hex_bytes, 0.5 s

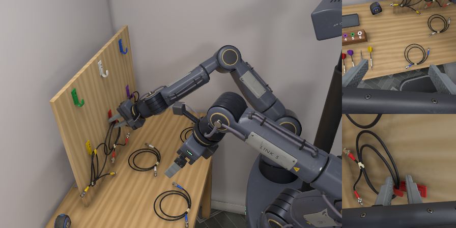R -269 805 1030, -81 54 23, -52 -84 15, 23. L -3 608 617, -45 85 27, 52 0 86, 110. Camera 1013, -3 60 80, 100 5 0

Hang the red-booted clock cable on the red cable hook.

7F96F9613800800800CBA800800800800800800000
